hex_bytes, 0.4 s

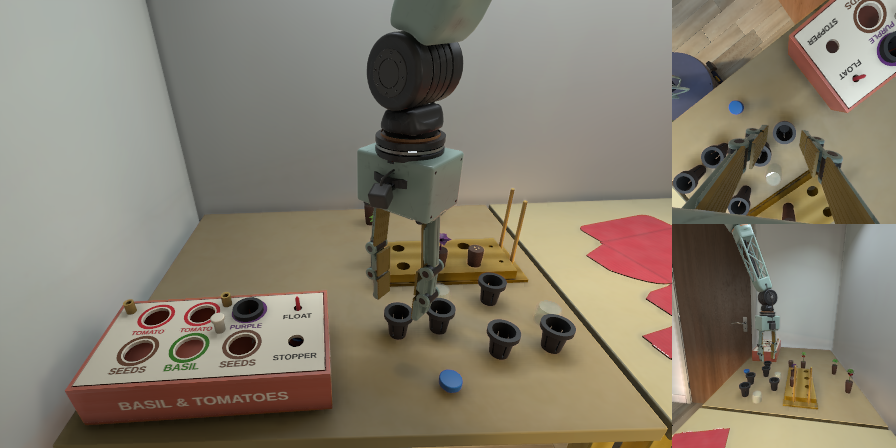R 91 394 476, 0 100 0, -72 0 70, 64. Base. Camera 487, -2 48 88, 100 4 0

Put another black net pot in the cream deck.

80B809912800800800C07800800800
